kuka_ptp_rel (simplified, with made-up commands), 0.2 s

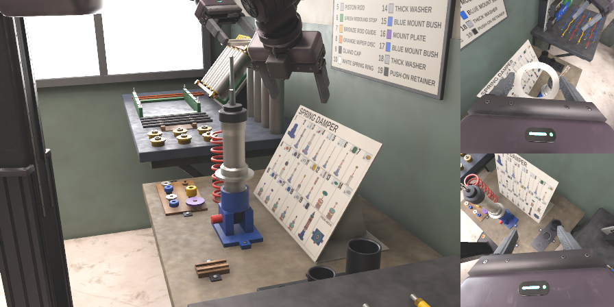R joints 101 71 -119 93 -41 24 -122, 545 -313 412, 29 52 -81, 87 -49 0, 83. L joints 63 70 -79 135 -31 -22 -95, 452 71 478, 53 -58 -62, -74 -67 0, 93. Torso joints 945. Base. Camera 424 -1138 575, 0 95 -31, 100 -1 -3

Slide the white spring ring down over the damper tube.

R: PTP_REL {A1 0.02, A2 0.04, A3 0.00, A4 0.05, A5 -0.01, A6 -0.03, A7 0.00}
L: PTP_REL {A1 0.80, A2 -8.20, A3 0.26, A4 -1.61, A5 -3.37, A6 -1.60, A7 0.57}
L: GRIP(83.0)
